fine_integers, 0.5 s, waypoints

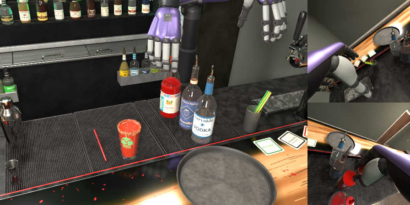R 646 -430 295, 3 7 -100, 86 -52 -1, 23, tips 27 53 218, 38 105 220, 7 100 220, -22 95 213, -48 100 191. L 663 -42 427, 0 0 -100, -100 0 0, 168, tips 26 18 216, 37 -182 218, 7 -183 219, -22 -184 213, -49 -181 180. Camera 1722 -982 865, -77 34 -54, 37 93 5
64612,-43018,29507,-26965,-15219,-998,2344,2665,5313,21776,3765,10526,22031,722,10028,22017,-2163,9549,21290,-4809,9966,19077,66306,-4159,42694,22214,-22203,-4,16800,2628,1848,21620,3685,-18234,21832,698,-18292,21926,-2190,-18398,21274,-4904,-18078,18000

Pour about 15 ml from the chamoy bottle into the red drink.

64771,-49012,28797,-26559,-15931,-1138,900,2795,8221,20879,3567,8521,21326,772,9094,21553,-2164,9542,21293,-4812,9960,19079,66245,-4121,42710,22231,-22206,2,16800,2627,1848,21620,3685,-18234,21832,698,-18292,21925,-2191,-18398,21274,-4905,-18077,18000
